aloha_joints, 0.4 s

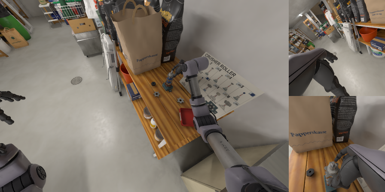R joints 40 26 85 26 -85 43, 659 -425 165, 20 43 -88, 82 -56 -9, 33, tips 15 13 124, 23 79 125, 5 43 74, -11 40 66, -27 38 60. L joints 54 27 96 28 -113 3, 592 425 311, 0 0 -100, -100 0 0, 96, tips 15 12 123, 26 -105 124, 5 -106 125, -16 -106 122, -40 -102 103. Torso joints 801. Base. Camera 226 -25 682, 52 -20 -83, -36 -93 0
[0.949, 0.469, 1.680, 0.486, -1.971, 0.053, 1.00, 0.015, 0.012, 0.123, 0.026, -0.105, 0.124, 0.005, -0.106, 0.125, -0.016, -0.106, 0.122, -0.040, -0.102, 0.103, 0.694, 0.453, 1.486, 0.460, -1.477, 0.744, 0.35, 0.015, 0.013, 0.124, 0.023, 0.079, 0.125, 0.005, 0.043, 0.074, -0.011, 0.040, 0.066, -0.027, 0.038, 0.060, 0.801, 0.000, 0.000, 0.000]

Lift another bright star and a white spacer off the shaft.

[0.949, 0.470, 1.680, 0.488, -1.971, 0.054, 1.00, 0.015, 0.012, 0.123, 0.026, -0.105, 0.124, 0.005, -0.106, 0.125, -0.016, -0.106, 0.122, -0.040, -0.102, 0.103, 0.672, 0.434, 1.479, 0.435, -1.443, 0.743, 0.31, 0.015, 0.017, 0.124, 0.023, 0.077, 0.126, 0.005, 0.044, 0.074, -0.011, 0.040, 0.067, -0.027, 0.038, 0.060, 0.801, 0.000, 0.000, 0.000]
